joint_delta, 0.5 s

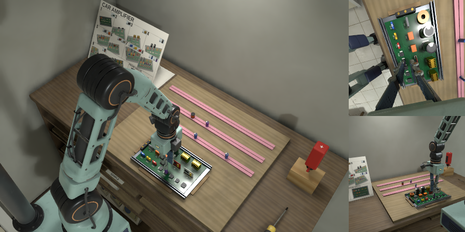R joints 16 19 14 133 -9 29 -84, 375 -18 96, 0 0 -100, 100 -1 0, 19. Torso joints 381. Base. Camera -132 -469 1170, 49 41 -77, 63 -77 0

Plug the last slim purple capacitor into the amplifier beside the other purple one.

R475592503273495638511508 B500500500
